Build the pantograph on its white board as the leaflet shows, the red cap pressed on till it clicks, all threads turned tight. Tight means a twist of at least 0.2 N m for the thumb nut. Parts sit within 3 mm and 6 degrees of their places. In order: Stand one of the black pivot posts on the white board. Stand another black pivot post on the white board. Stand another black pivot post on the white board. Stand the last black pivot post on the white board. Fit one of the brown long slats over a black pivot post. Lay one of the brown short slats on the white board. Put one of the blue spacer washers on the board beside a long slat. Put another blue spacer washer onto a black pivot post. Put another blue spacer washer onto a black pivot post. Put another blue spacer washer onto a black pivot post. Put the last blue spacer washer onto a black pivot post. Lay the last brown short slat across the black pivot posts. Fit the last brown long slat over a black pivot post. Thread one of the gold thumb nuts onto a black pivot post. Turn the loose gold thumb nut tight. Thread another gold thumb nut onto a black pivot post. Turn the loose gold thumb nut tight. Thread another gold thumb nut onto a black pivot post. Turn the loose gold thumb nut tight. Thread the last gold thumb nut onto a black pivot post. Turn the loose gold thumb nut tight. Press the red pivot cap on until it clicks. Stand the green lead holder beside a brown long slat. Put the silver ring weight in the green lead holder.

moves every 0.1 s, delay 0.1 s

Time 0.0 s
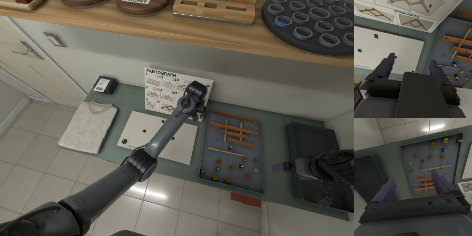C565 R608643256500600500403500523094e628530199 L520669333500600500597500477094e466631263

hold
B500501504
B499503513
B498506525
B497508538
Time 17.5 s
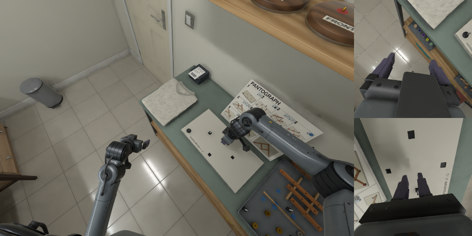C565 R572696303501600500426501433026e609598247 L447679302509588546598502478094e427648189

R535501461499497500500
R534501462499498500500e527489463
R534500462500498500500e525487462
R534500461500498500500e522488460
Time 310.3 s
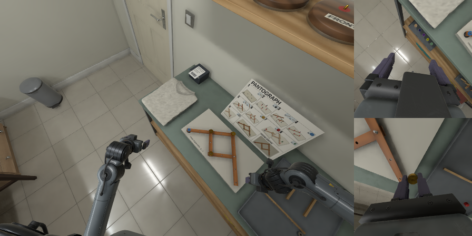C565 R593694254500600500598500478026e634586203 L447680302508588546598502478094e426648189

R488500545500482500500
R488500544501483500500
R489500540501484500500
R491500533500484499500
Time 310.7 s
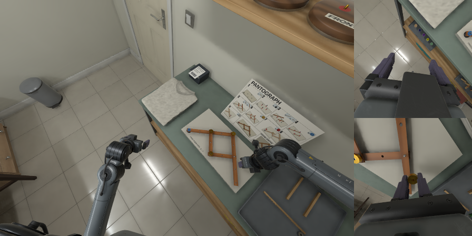C565 R588694274500600500600500505026e629590220 L447679302508588546598502478094e426648189

R493500525500486500500
R496500516500491500500
R499500508501492500500
R499500503501479500500
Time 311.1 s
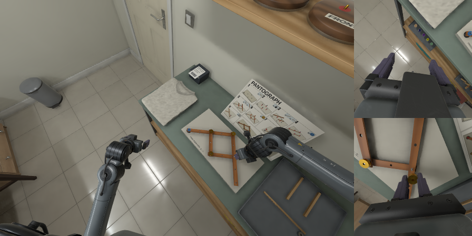C565 R585694283500600500597500523026e624592230 L447679302509588546598502478094e426648189

R500500501500467500500
R500500501500476500500
hold
hold
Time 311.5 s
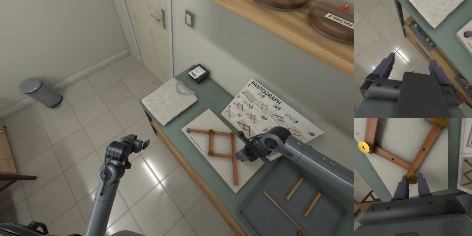C565 R585694284500600500584500555026e624591231 L447679302509588546598502478094e426648189

hold
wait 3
R499505501500492500500
R498510502500483500500
R498515501500481500500e495501508
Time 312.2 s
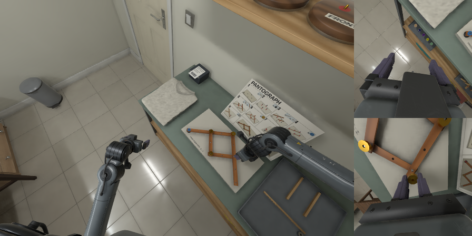C565 R585695284500600500581500558026e624591232 L447679302509588546598502478094e426648189

R499517500500482500500e495502507
R500513501500481500500
R500509500500481500500
R500506500500482500500
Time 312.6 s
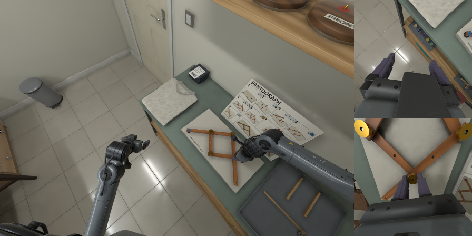C565 R584702284500600500561500579026e622593235 L447680302509588546598502478094e426648189

R500505500500482500500
R500505500500481500500
R500505500500482500500
R500503500500489500500
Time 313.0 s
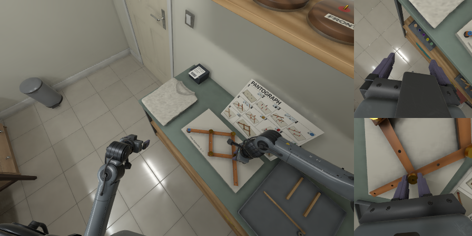C565 R584704284500600500536500593026e621593236 L447680302509588546598502478094e426648189

R500501500
hold
hold
R500501500500523500500
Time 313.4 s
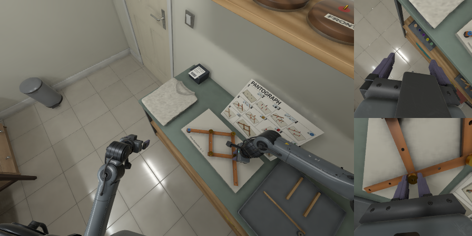C565 R584705284500600500526500597026e620593236 L447680302509588546598502478094e426648189

R500501500500546500500
R500501500500554500500
R500501500501555500500
R500501500501555500500
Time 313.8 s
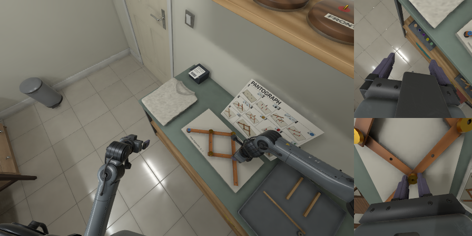C565 R584705284500600500579500562026e621595234 L447680302509588546598502478094e426648189

R500501500500554500500
R500501500500554500500
R500501500500554500500e499507497
R500501500500554500500
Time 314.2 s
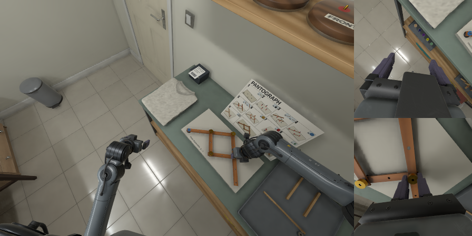C565 R584705284500600500599500485026e621600231 L447680302509588546598502478094e426648189

R500501500500555500500
R500501500500555500500
R501501500500554500500
R501501500499554500500
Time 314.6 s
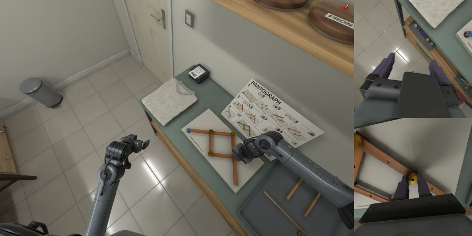C565 R584705284500600500556501417026e620603229 L447679302509588546598502478094e426648189

R501501500499554500500
R501501500500554500500
R501501500500554499500e498506497
R501501499500553499500
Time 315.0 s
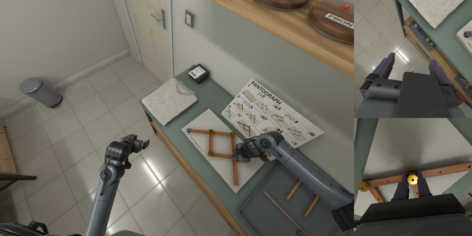C565 R584705285500600500477500403026e619607227 L447679302509588546598502478094e426648189

R501501499500553500500
R501501499500554500500
R501501499499554500500
R501501499499553500500
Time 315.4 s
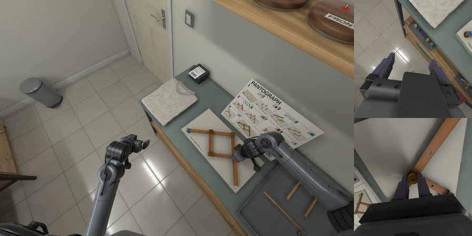C565 R584705285500600500413500450026e618610225 L447679302509588546598502478094e426648189

R501501499500553500500
R501501499500554500500e497506497
R500501499500554500500
R500501499500553500500
